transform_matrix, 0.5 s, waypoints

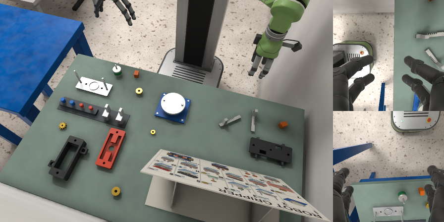R 374 -265 963, 0 0 -100, 0 100 0, 126, tips 18 -74 147, 18 74 147, -18 74 147, -18 -74 147. L 439 326 950, 0 0 -100, 100 0 0, 50, tips 18 33 147, 18 -33 147, -18 -33 147, -18 33 147. Base. Camera 1054 200 1603, -45 -16 -88, -33 94 -1
right matrix: -1.000 0.000 -0.001 0.374 0.000 1.000 0.000 -0.265 0.001 0.000 -1.000 0.963; gripper: 0.126; thumb: 0.018 -0.074 0.147; index: 0.018 0.074 0.147; middle: -0.018 0.074 0.147; ring: -0.018 -0.074 0.147
left matrix: 0.001 1.000 0.001 0.439 1.000 -0.001 0.003 0.326 0.003 0.001 -1.000 0.950; gripper: 0.050; thumb: 0.018 0.033 0.147; index: 0.018 -0.033 0.147; middle: -0.018 -0.033 0.147; ring: -0.018 0.033 0.147
base: 0.000 0.000 0.000

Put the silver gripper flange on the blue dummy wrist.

right matrix: -1.000 0.000 -0.001 0.375 0.000 1.000 0.000 -0.266 0.001 0.000 -1.000 0.963
left matrix: 0.001 1.000 0.001 0.440 1.000 -0.001 0.003 0.326 0.003 0.001 -1.000 0.950
base: 0.117 -0.045 0.025
